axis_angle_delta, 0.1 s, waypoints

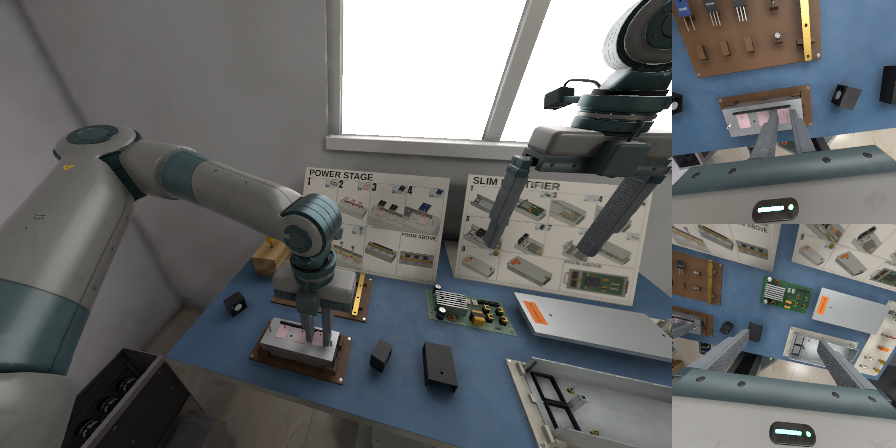R 473 -262 272, 0 0 -100, 0 -100 0, 128. L 398 85 61, 0 0 -100, -10 -100 0, 23. Base. Camera 144 12 482, 84 13 -53, 15 -99 0

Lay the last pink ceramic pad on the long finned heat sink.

right position: 0.0 0.0 0.0; rotation: -0.53 -0.85 0.06 0.1
left position: 0.3 0.1 1.8; rotation: 0.14 0.89 0.44 0.1; gripper: 2.4
base: 0.0 0.0 0.0
